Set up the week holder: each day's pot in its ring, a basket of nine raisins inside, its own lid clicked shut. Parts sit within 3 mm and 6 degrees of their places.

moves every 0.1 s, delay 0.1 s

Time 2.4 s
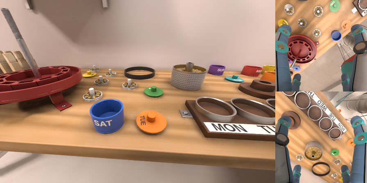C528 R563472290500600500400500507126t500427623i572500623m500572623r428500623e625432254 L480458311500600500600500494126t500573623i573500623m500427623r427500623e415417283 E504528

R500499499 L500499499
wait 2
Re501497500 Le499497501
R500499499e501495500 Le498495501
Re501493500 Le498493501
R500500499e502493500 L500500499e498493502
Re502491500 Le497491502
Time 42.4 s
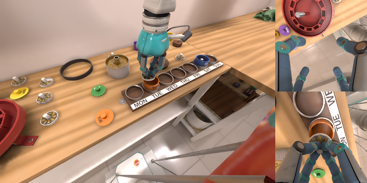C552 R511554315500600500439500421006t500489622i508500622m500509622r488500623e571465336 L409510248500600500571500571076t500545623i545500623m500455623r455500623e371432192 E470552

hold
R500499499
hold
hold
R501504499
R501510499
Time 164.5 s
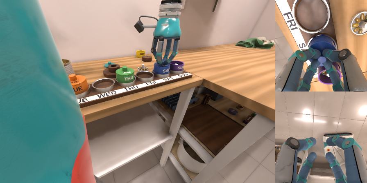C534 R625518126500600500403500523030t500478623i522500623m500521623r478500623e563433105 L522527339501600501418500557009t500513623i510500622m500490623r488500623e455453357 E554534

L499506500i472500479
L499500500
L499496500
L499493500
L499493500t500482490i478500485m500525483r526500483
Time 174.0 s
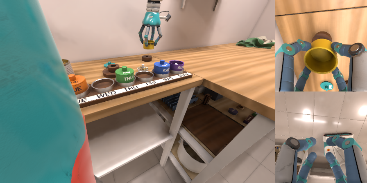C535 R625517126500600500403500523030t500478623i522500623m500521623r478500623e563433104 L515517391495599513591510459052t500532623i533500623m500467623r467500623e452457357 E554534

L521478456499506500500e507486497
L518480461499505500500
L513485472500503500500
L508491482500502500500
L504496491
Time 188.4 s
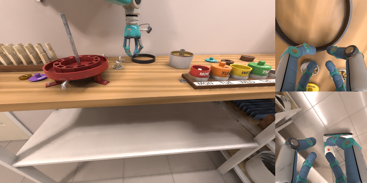C535 R658517202500600501404500471030t500478623i522500623m500521623r478500623e616432152 L490531386500600500589500455029t500522622i521500622m500479622r480500622e454471324 E524534

L446497516501505500500
L447498513500506500500i502500501
L447498512500508500500
L446499510500507500500
L445499508
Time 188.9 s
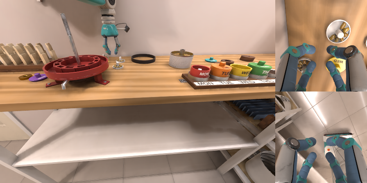C535 R658517202500600501404500471030t500478623i522500623m500521623r478500623e616432152 L461530394500600500583500445033t500523623i523500623m500477623r477500623e436471327 E524534

L445501503500498500500
L445503498500496500500
L446507494500499500500
L447508492500504500500
L447504495500507500500
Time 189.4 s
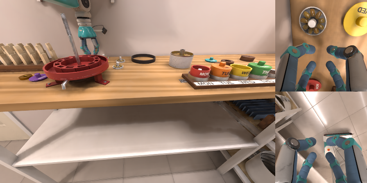C535 R658517202500600501404500471030t500478623i522500623m500521623r478500623e616432152 L432533394500600500583500445033t500523623i523500623m500477623r477500623e416471325 E524534

L447498500500507500500
L450493503
L455491504
L467493503500501500500
L480496502500502500500
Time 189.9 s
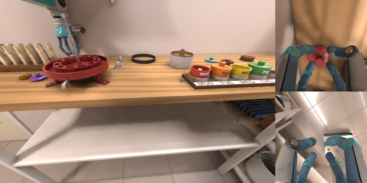C535 R658517202500600501404500471030t500478623i522500623m500521623r478500623e616433152 L405531395500600500579500438033t500523623i523500623m500477623r477500623e407472323 E524534

L491498501
hold
hold
L500506500t500496500i496500500m500503500r504500500
L501512499500501501500t500495500i495500500m500504500
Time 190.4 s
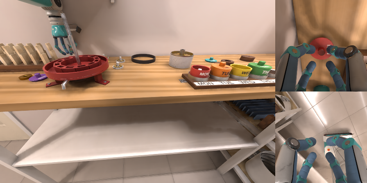C535 R658517202500600501404500471030t500478623i522500623m500521623r478500623e616432152 L402531395500600500578500437033t500523623i523500623m500477623r477500623e409472324 E524534

L500513499t500495500i495500500m500504500r505500500
L499510499t500495500i495500500m500504500r505500500
L500506499t500495500i495500500m500504500r505500500
L500503500t500495500i494500500m500504500r505500500
Lt500495500i495500500m500505500r505500500
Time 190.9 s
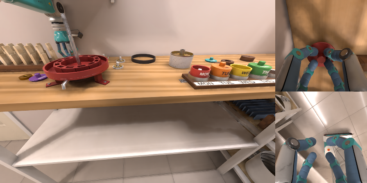C535 R658517202500600501404500471030t500478623i522500623m500521623r478500623e616432152 L402537395500600500577500437019t500515623i516500623m500482623r484500623e410475324 E524534

Lt500495500i494500500m500505500r501500500
L500501499t500501500i495500500m500505500r499500500
L500501499t500499499i498500499m500501499r502500499
L500496499t500491495i488500493m500512493r515500493
L503492498t500482490i477500484m500523485r526500485
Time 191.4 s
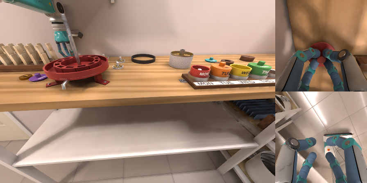C535 R658517202500600501404500471030t500478623i522500623m500521623r478500623e616433152 L403537395500600500577500437013t500513623i512500623m500486623r485500624e411475324 E524534

L513489494t500481488i474500481m500526482r528500481
L523489488
L534490483
L544492480
L550493477
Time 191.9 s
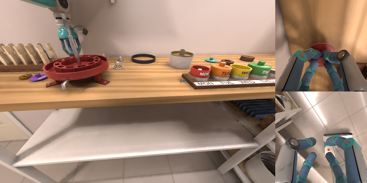C535 R658517202500600501404500471030t500478623i522500623m500521623r478500623e616433152 L414533390499600500578501437009t500510622i510500622m500487622r487500623e401470320 E524534

L551494476
L551494477
L552495478
Re500500500 L552495478500501499500e513495506
L551496479e516495507
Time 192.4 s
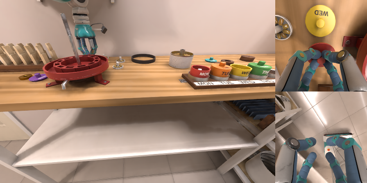C535 R658517202500600501404500471030t500478623i522500623m500521623r478500623e616432152 L442530378499600500577501437009t500510622i510500622m500487622r487500623e400466320 E524534

L551496479
L552496479
L552496480
L551496480i476499483r528499481
L551495479
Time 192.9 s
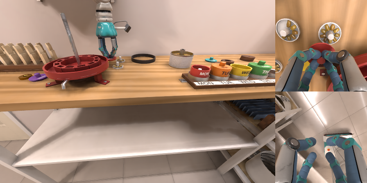C535 R658517202500600501404500471030t500478623i522500623m500521623r478500623e616432152 L470529368500600500577500436009t500510622i510500622m500487622r487500623e411465324 E524534

L551495480500501500500
L552495480
L551495479
L551495479i476499483r528499481
L551494479i476499483r528499480
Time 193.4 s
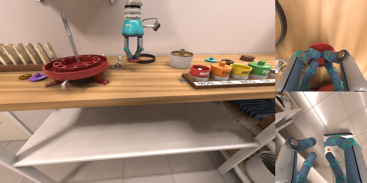C535 R658517202500600501404500471030t500478623i522500623m500521623r478500623e616432152 L500527356499600500576501436009t500510622i510500622m500487622r487500623e435466327 E524534

L550493478i476499483r528499480
L550492477i476498483r528499480
L550493476500501500500i476498483r528498480
L550492475i476498483r528498480
L549492475i476498483r528498480
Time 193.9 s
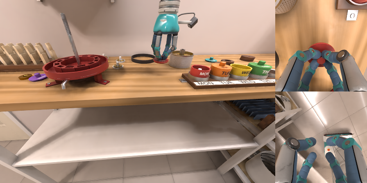C535 R658517202500600501404500471030t500478623i522500623m500521623r478500623e616432152 L525524345499600500576501435009t500510622i510500622m500487622r487500623e454465324 E524534

L548492475i476498483r528498480
L546493476i476498483r528498480
L542494477i476498484r528498480
L532497482i476498484m501525483r528498480
L521499488i476498484m501525483r528498480
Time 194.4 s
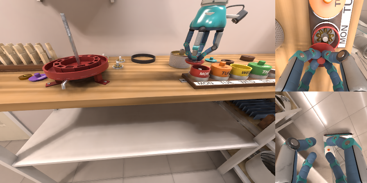C535 R658517202500600501404500471030t500478623i522500623m500521623r478500623e616432152 L549521333499600500576501435009t500510622i510500622m500487622r487500623e478465313 E524534

L510500494i476498484m501525483r528498480
Li476498483m501525483r528498480
L500498499i476498483m501525483r528498480
Li476498484m501525483r528498480
Li476497484m501525483r528498480
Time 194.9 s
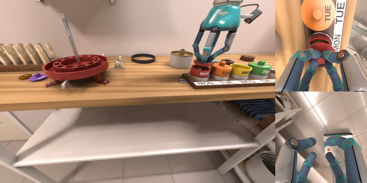C535 R658517202500600501404500471030t500478623i522500623m500521623r478500623e616432152 L553521330499600500576501435009t500510622i510500622m500487622r487500623e485465308 E524534

L500501501500502499500i476497484r528498480
L501504503500504499500i476497484r528497480
L501505503i476497484r528497480
L501504501500501500500i476497484r528497480
L500504500i476497484m501525484r528497480
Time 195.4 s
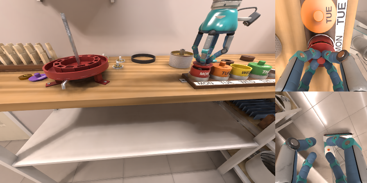C535 R658517202500600501404500471030t500478623i522500623m500521623r478500623e616432152 L554523331500600500573500432009t500510622i510500622m500487622r487500623e485466307 E524534

L500505500i477497484m501525484r528497480
L500507499i477497484m501525484r528497480
L500508499i477497484m501525484r528497480
L499510499t500482488i475497482m501526482r529497479
L499514499t500480487i473497480m501529480r531497477
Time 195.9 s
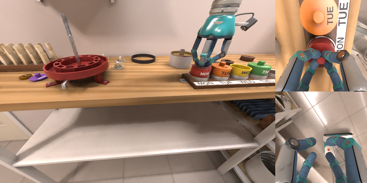C534 R658517202500600501404500471030t500478623i522500623m500521623r478500623e616432152 L554526332501600500573500432009t500510622i510500622m500487622r487500622e486468307 E524534

L499515499t500480486i472500478m500529479r530500478
Lr530500479
L500509500
L500503500
L500498500
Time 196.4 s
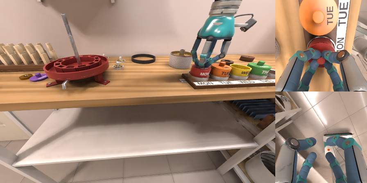C534 R658517202500600501404500471030t500478623i522500623m500521623r478500623e616432152 L554526332500600500573500432009t500510622i510500622m500487622r487500622e486468307 E524534

L499493499
L499492499
hold
hold
L500498500
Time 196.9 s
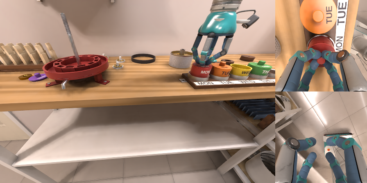C535 R658517202500600501404500471030t500478623i522500623m500521623r478500623e616432152 L554524331500600500573500432009t500510622i509500622m500487622r487500623e485467307 E524534

hold
L500501500500501500500
L500504500
L500504499500501500500
hold
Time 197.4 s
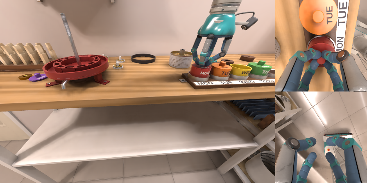C535 R658517202500600501404500471030t500478623i522500623m500521623r478500623e616432152 L554525332500600500573500431009t500510622i509500622m500487622r487500623e486468307 E524534

hold
Lt500482488i475500481m500526482r528500480
L500498500t500492495i488500493m500513493r514500493
L500497500t500501500i501500500m500500501r500500501
Lt500502500i501500500m500498500r498500500
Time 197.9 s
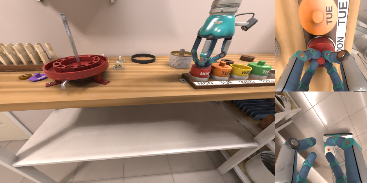C535 R658517202500600501404500471030t500478623i522500623m500521623r478500623e616432152 L554525332500600500572500431010t500510622i510500622m500487622r487500623e486468307 E524534

Lt500502500i502500500m500497500r497500500
L499497500t500503499i503500499m500497499r497500499
L499491500t500508500i509500500m500493500r493500500
L498484498m500494500r494500500
L490477492t500506501i507500501m500496501r496500500
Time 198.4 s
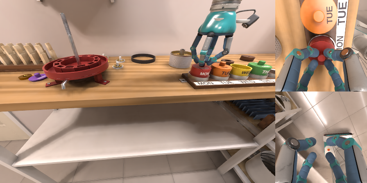C535 R658517202500600501404500471030t500478623i522500623m500521623r478500623e616432152 L554523332500600500573500431023t500517622i516500622m500481623r481500623e486467307 E524534

L480473487
L469471481
L462471476
L459471474500499500500
L458472473
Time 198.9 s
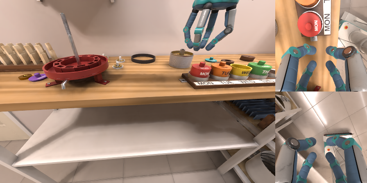C535 R658517202500600501404500471030t500478623i522500623m500521623r478500623e616432152 L540509323501600500573500431029t500521623i521500623m500478623r478500623e470458318 E524534

L457474474
L457476475
L458478477500499501500e465483505
L462481479e469486503
L472488484e478490501
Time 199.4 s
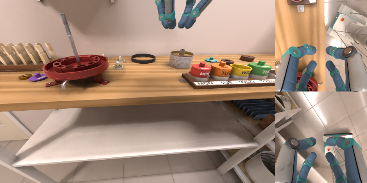C535 R658517202500600501404500471030t500478623i522500623m500521623r478500623e616433152 L517497310500600501574501433029t500521623i521500623m500478623r478500623e448449324 E524534

L483494490
L492497496
hold
hold
L500499499
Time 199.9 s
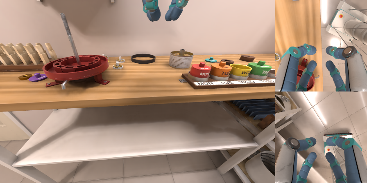C535 R658517202500600501404500471030t500478623i522500623m500521623r478500623e616432152 L511495306500600501574501433029t500521623i521500623m500478623r478500623e441446324 E524534

hold
B495500505
B486500514
B476500527
R498498497 B467499540
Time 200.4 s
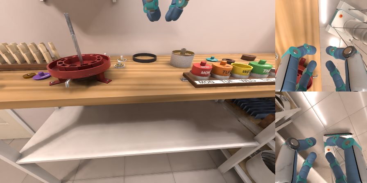C535 R658517202500600500404500471030t500478623i522500623m500521623r478500623e615432151 L511495306500600500574500433029t500521623i521500623m500478623r478500623e441446323 E524534

R499498499 L498498498 B459499551
R500499501 B451499560
R500499501 B443499570
B438499578
L499498498 B434499585
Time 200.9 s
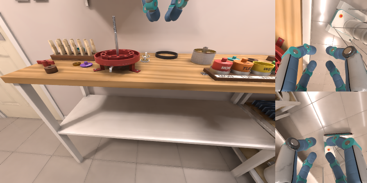C535 R658517203500600500404500471030t500478623i522500623m500521623r478500623e616433153 L510495306500600501574500433029t500521623i521500623m500478623r478500623e444446328 E524534

R500499501 B431499592
B430499596
B430500595
L500499500 B432500595
B435500593
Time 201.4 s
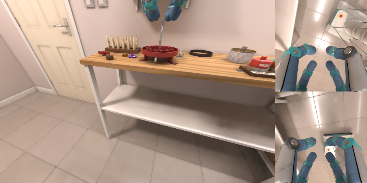C534 R658517203500600501404500471030t500478623i522500623m500521623r478500623e616433153 L510495306500600501574500432029t500521623i521500623m500478623r478500623e445446329 E524534

B440501587
B446502580
B454502574
B463503566
L501500502 B472503555
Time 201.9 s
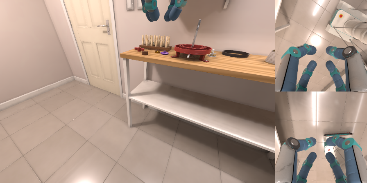C534 R658517203500600501404500471030t500478623i522500623m500521623r478500623e616433152 L510495306500600501574501432029t500521623i521500623m500478623r478500623e444446327 E524534

R501500499 B482503544
L502499501
R500499500 B503504517
B511504506
R501500499 L502499500 B518504498
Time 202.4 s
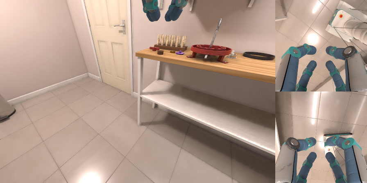C534 R658517203500600501404500471030t500478623i522500623m500521623r478500623e615433151 L511495307500600501574501433029t500521623i521500623m500478623r478500623e442446324 E524534

R500499499 L501499499 B526504491
B534504487
B541504484
B547503484
B553502484
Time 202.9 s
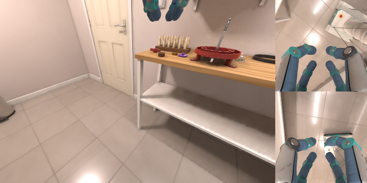C534 R658517202500600501404500471030t500478623i522500623m500521623r478500623e615432150 L511495306500600501574501433029t500521623i521500623m500478623r478500623e440446322 E524534

B559502484
B563501484
B566500485
B570499485
B572499487
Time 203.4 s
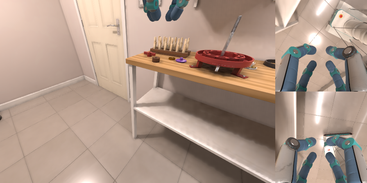C535 R658517202500600501404500471030t500478623i522500623m500521623r478500623e614432148 L511495306500600501574501433029t500521623i521500623m500478623r478500623e440446320 E524534

B573498489
B573498491
B573497493
B571497495
B569497497
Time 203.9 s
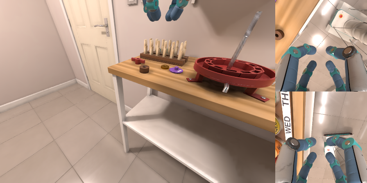C535 R658517202500600500404500471030t500478623i522500623m500521623r478500623e614432149 L511495306500600501574500433029t500521623i521500623m500478623r478500623e439446320 E524534

B566497500
B562497502
B557497505
B552497506
B546497507
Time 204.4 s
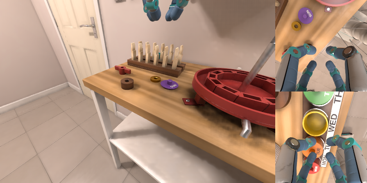C535 R658517202500600500404500471030t500478623i522500623m500521623r478500623e614432149 L511495306500600501574500433029t500521623i521500623m500478623r478500623e440446321 E524534

B540497507
B533498507
L499498498500500500500 B525498509
B517498510
B510498510
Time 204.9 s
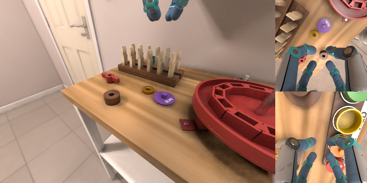C535 R658517202500600500404500471030t500478623i522500623m500521623r478500623e615432151 L511495306500600500574500433029t500521623i521500623m500478623r478500623e441446323 E524534

hold
hold
hold
hold
hold
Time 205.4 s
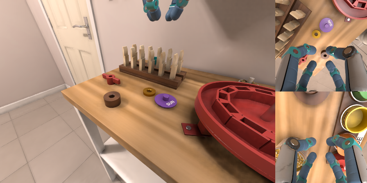C534 R658517202500600501404500471030t500478623i522500623m500521623r478500623e616432152 L511495306500600500574500433029t500521623i521500623m500478623r478500623e441446324 E524534

hold
hold
B500500500
E488500
E463500
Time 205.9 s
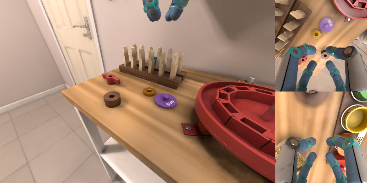C535 R658517203500600501404500471030t500478623i522500623m500521623r478500623e616432152 L511495306500600500574500433029t500521623i521500623m500478623r478500623e441446324 E524534

E431500
E399500
E373500
E354500
E345500
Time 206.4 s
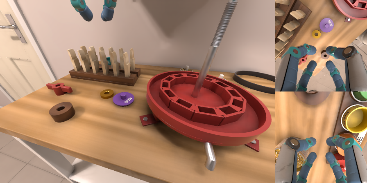C535 R653517274500600501427500432030t500478623i522500623m500521623r478500623e637432210 L475495303500600500596500472029t500521623i521500623m500478623r478500623e405446289 E498534

E347500
E359500
E380500
E410500
E445500
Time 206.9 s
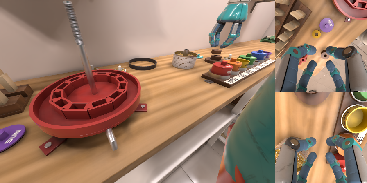C535 R579517367500600500493500400030t500478623i522500623m500521623r478500623e611432310 L430495266500600500589500545029t500521623i521500623m500478623r478500623e389446207 E454534

hold
hold
hold
hold
hold
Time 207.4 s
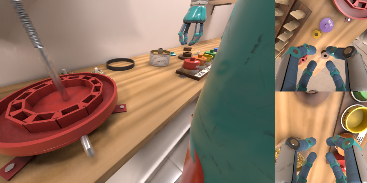C535 R559517377500600500507500400030t500478623i522500623m500521623r478500623e599432325 L425495256500600500582500557029t500521623i521500623m500478623r478500623e393446192 E446534

hold
R495503494
R488507488
R477510479
R467509472
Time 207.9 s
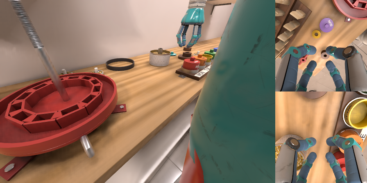C535 R555519374500600500507500400030t500478623i522500623m500521623r478500623e599433325 L425495256500600500582500557029t500521623i521500623m500478623r478500623e393446192 E446534

R459502469501501500500
R455493471501502501500
R455485474501503502500
R455481478502503503500
R457486482502503502500
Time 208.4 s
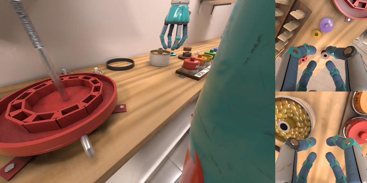C535 R532517359498600502504502400030t500478623i522500623m500521623r478500623e596436330 L425495256500600500582500557029t500521623i521500623m500478623r478500623e393446192 E446534

R459495485501503502500
R460511490501503502500
R459524493502503503500
R456526494502503503500
R456521494502503502500
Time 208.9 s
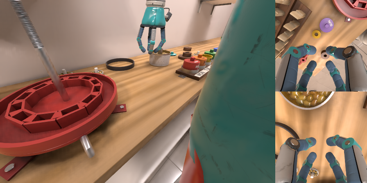C535 R509522353494600506499506400030t500478623i522500623m500521623r478500623e585450345 L425495256500600500582500557029t500521623i521500623m500478623r478500623e393446192 E446534

R471511496502502501500
hold
R501498499
hold
hold
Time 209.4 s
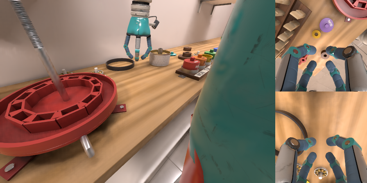C534 R499526352493599508496508400030t500478623i522500623m500521623r478500623e574461352 L425495256500600500582500557029t500521623i521500623m500478623r478500623e393446192 E446534

hold
R479501497500501501500
R456504493501502502500e458523514
R444504492502502502500
R445502492502502502500
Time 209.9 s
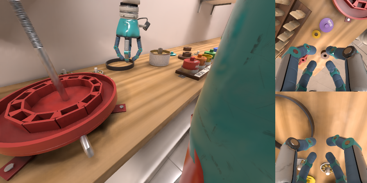C535 R487527350491599509495509401030t500478623i522500623m500521623r478500623e566466355 L425495256500600500582500557029t500521623i521500623m500478623r478500623e393446192 E446534

R447500491
R447500490
R446500490500500500500
R445500491
R446500491
